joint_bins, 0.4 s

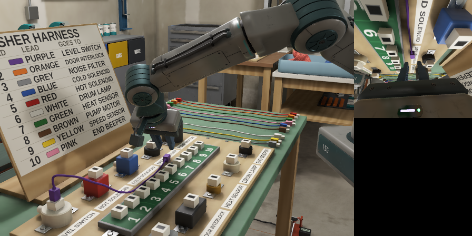R joints -36 63 -50 76 10 71 109, 620 -26 63, -24 -55 -80, 92 -40 -1, 23. Torso joints 523. Base. Camera 672 871 417, -9 -95 -30, -100 9 0

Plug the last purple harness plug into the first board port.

127 139 130 124 127 126 133 53 128 128 128 128
